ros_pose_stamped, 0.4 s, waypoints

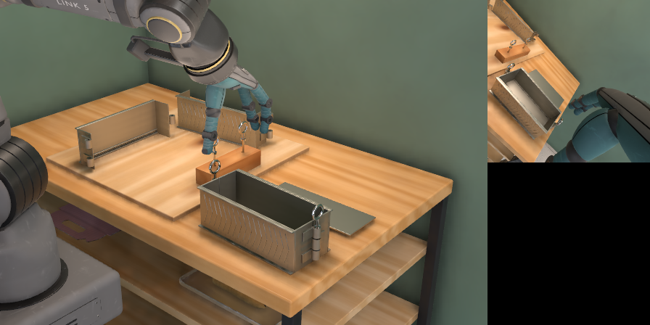R 263 -246 242, 0 0 -100, 100 0 0, 81, tips 13 -10 103, 18 89 104, 3 90 105. Base. Camera -359 -805 600, 68 59 -43, 66 -75 0
pose: {position: {x: 0.2630, y: -0.2458, z: 0.2423}, orientation: {x: 0.706, y: 0.708, z: -0.001, w: 0.001}}
gripper: {position: 0.0806}
thumb: {thumb_x: 0.0126, thumb_y: -0.0104, thumb_z: 0.1033}
index: {index_x: 0.0178, index_y: 0.0890, index_z: 0.1043}
middle: {middle_x: 0.0034, middle_y: 0.0896, middle_z: 0.1053}
base: {forward: 0.0000, left: 0.0000, turn_left: 0.000}

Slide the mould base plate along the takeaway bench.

pose: {position: {x: 0.4081, y: -0.2191, z: 0.1731}, orientation: {x: 0.709, y: 0.705, z: 0.008, w: 0.008}}
thumb: {thumb_x: 0.0126, thumb_y: -0.0103, thumb_z: 0.1033}
base: {forward: 0.0001, left: -0.0001, turn_left: 0.000}
